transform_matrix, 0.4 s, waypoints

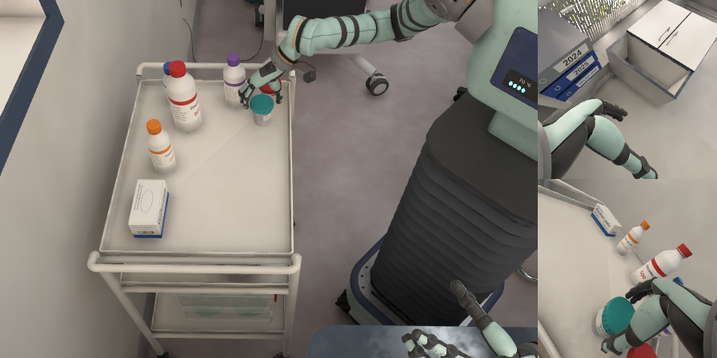R 254 -521 868, 0 0 -100, 83 -56 0, 68, tips 13 -1 105, 18 80 105, 3 80 105. L 566 86 1211, -4 -98 17, -96 -1 -29, 81, tips 13 10 103, 18 -89 104, 3 -89 105. Camera 820 82 1711, -40 -41 -82, -72 70 0
right matrix: 0.562 0.827 0.000 0.254 0.827 -0.562 -0.001 -0.521 0.000 0.001 -1.000 0.868; gripper: 0.068; thumb: 0.013 -0.001 0.105; index: 0.018 0.080 0.105; middle: 0.003 0.080 0.105
left matrix: -0.292 -0.956 -0.037 0.566 0.175 -0.015 -0.984 0.086 0.940 -0.294 0.172 1.211; gripper: 0.081; thumb: 0.013 0.010 0.103; index: 0.018 -0.089 0.104; middle: 0.003 -0.089 0.105

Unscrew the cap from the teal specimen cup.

right matrix: 0.563 0.827 0.001 0.254 0.827 -0.563 -0.002 -0.520 -0.001 0.002 -1.000 0.865; gripper: 0.069; thumb: 0.013 -0.002 0.104
left matrix: -0.292 -0.956 -0.038 0.566 0.175 -0.015 -0.984 0.087 0.940 -0.294 0.172 1.212
